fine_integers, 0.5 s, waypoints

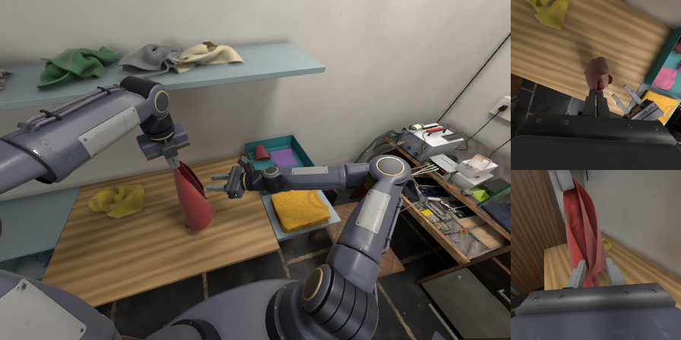R 497 10 1050, 41 87 -26, 90 -43 -1, 38. L 496 101 1174, 15 5 -99, 32 -95 0, 2. Base. Camera 50 -22 1571, 65 -19 -73, -28 -96 0
49721,958,104965,-17557,-11061,-13440,3770,49609,10138,117448,-30671,-4959,-2449,233,0,0,0

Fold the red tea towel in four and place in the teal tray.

50942,3617,104584,-17441,-11160,-13375,3771,49591,10124,117479,-30670,-4967,-2453,236,-5,-4,0
